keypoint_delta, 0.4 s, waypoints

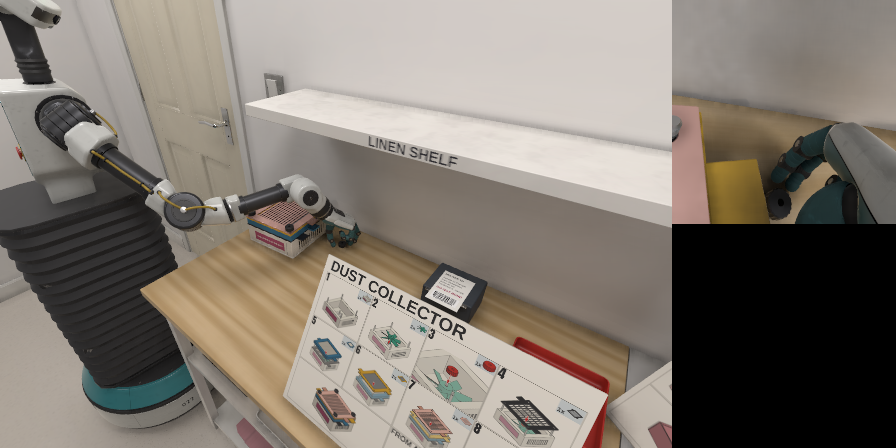R 10 627 847, -1 100 0, 96 0 28, 36, tips 15 21 125, 24 72 126, 6 73 125, -10 40 66, -22 39 60. Base. Camera 647, -1 55 83, 100 1 0

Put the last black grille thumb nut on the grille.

R499502500511499503492499498t501506499i500496499m500496500r500500500l500500499 B500500500
